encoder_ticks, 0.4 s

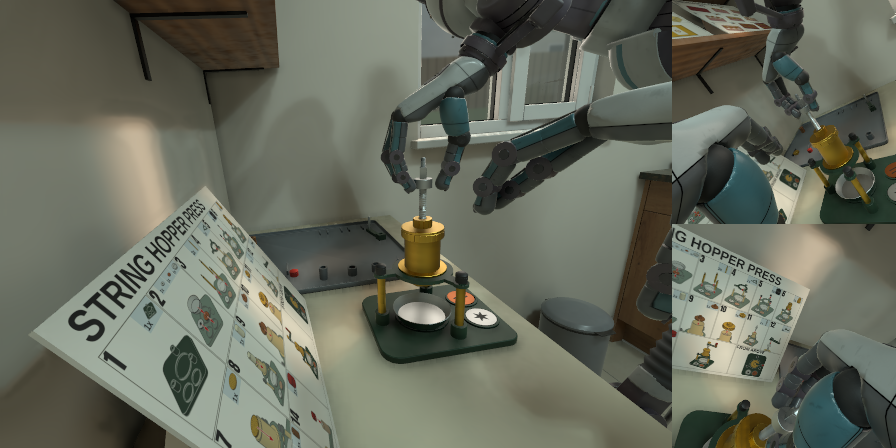R joints 136 28 -119 127 67 -79 118, 593 -26 261, 0 -2 -100, 96 -29 0, 29, tips 21 33 153, 34 81 155, 9 83 155. L joints -19 110 14 133 44 2 41, 535 192 235, 26 -36 -89, -51 73 -45, 119, tips 21 14 152, 30 -130 154, 6 -130 154. Torso joints 515. Base. Camera 742 435 344, -1 -95 -30, -100 4 -7
3600,2366,692,3489,2809,1145,3387,29,21,33,153,34,81,155,9,83,155,1834,3301,2212,3562,2550,2076,2510,119,21,14,152,30,-130,154,6,-130,154,515,0,0,2048

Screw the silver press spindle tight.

3608,2488,656,3510,2732,1445,2956,29,21,33,153,33,82,155,9,83,155,1828,3301,2215,3560,2550,2076,2509,119,21,13,152,30,-130,154,6,-130,154,516,0,0,2048
